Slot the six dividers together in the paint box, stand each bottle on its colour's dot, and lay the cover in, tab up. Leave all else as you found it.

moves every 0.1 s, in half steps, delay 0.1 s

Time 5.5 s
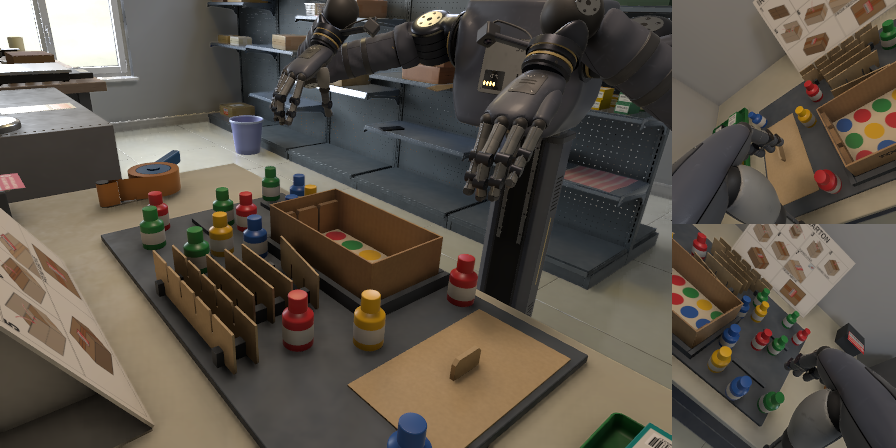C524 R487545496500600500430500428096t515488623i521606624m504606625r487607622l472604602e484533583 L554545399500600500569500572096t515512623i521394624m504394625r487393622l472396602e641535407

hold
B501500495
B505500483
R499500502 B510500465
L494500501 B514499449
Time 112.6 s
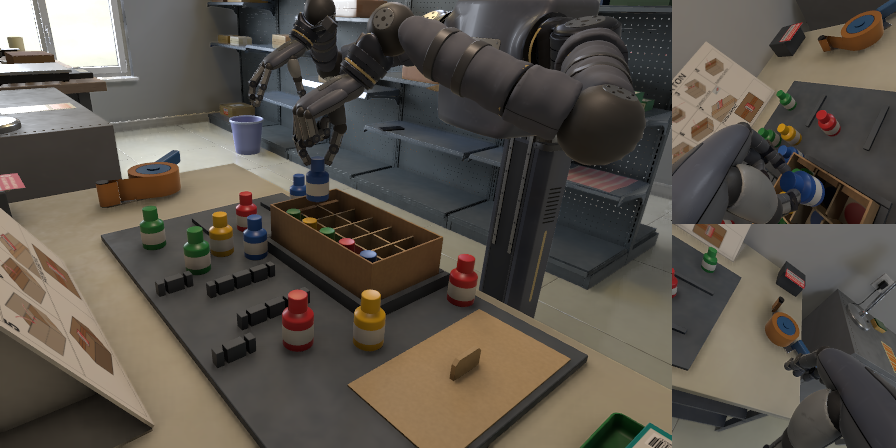C524 R468546537500600500409500459096t515488623i521606624m504606625r487607622l472604602e498533619 L494552438500600500599500515009t515470624i515437625m507455564r490458557l478458551e580526395

Lr500499499
L501502498
L500512500
L497528501
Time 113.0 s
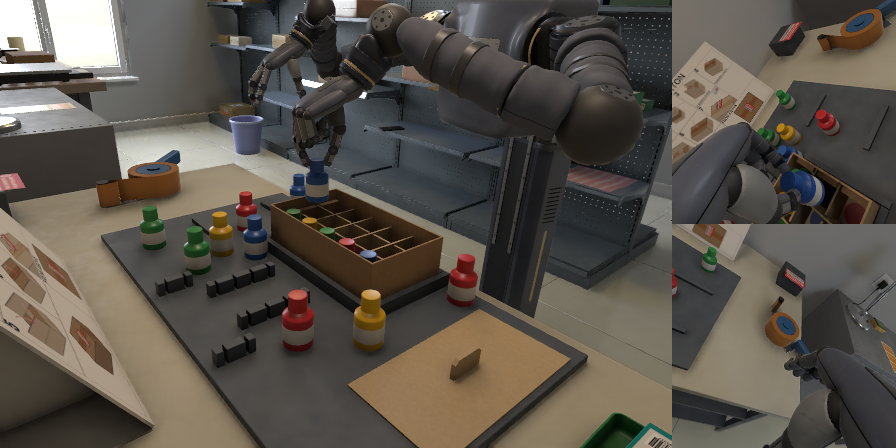C524 R468545537500600500409500459096t515488623i521606624m504606625r487607622l472604602e498533619 L494553438500600500599500515009t515470624i515437625m507455563r490457556l478458551e580527395

L497550501
L500568500e514524500
L501574498e516524501
L501564498
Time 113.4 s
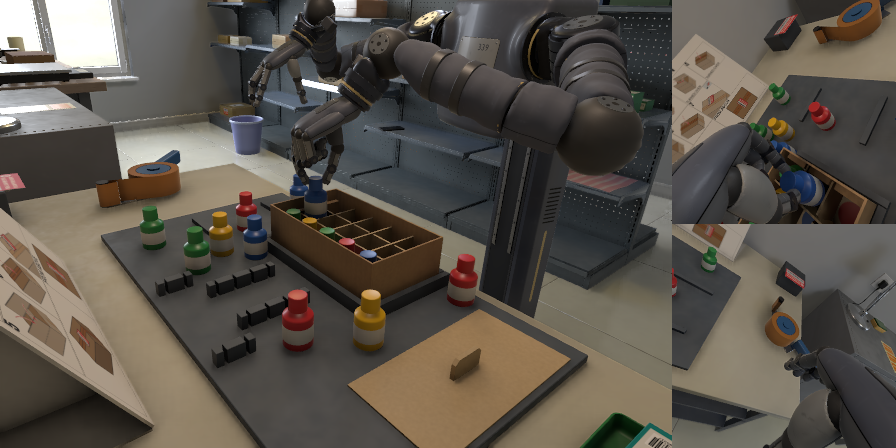C524 R468546537500600500409500459096t515488623i521606624m504606625r487607622l472604602e498533619 L493564438500600500599500515009t515470624i515437625m507455563r490457556l478458551e582532395

L500544500
L502526501
hold
L500502500
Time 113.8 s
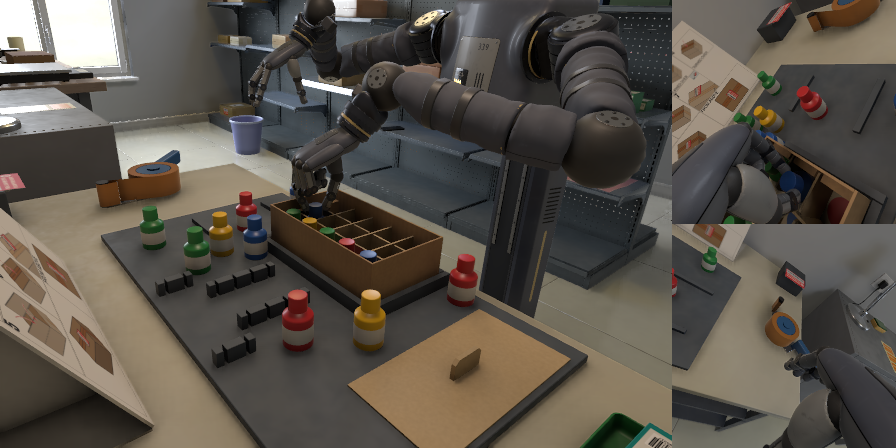C524 R468546537500600500409500459096t515488623i521606624m504606625r487607622l472604602e498533619 L493572438500600500599500515009t515470624i515437625m507455563r490457556l478458551e584534395

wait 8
Lt500493498i501507498
L500500500t500498500i500502500
L500498500t500501500i500499500
L500496500t500502500i500498500
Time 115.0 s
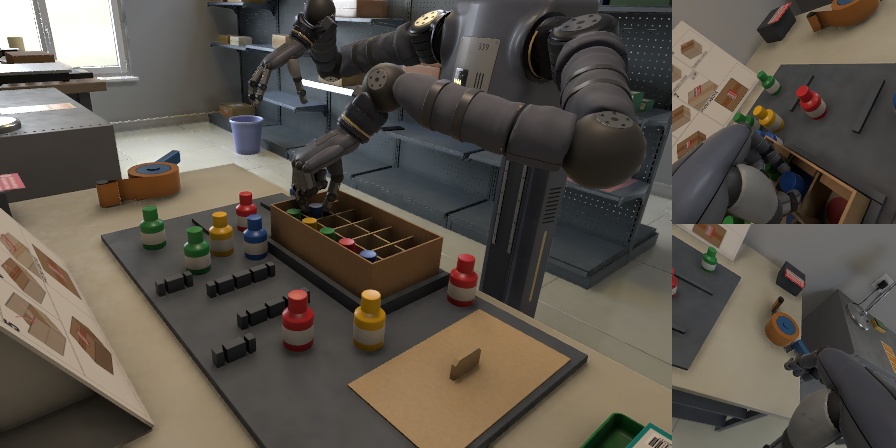C524 R468546537500600500409500459096t515488623i521606624m504606625r487607622l472604602e498533619 L493572438500600500599500515011t515471624i515435626m507455563r490457556l478458551e584534395

L501480503t500503500i500497500
L498462511t500505500i500494500m500500501r500500501l500500501
L490450537t500506500i500494500m500501505r500500503l501502503
L485450567m499500506r500501504l501503504
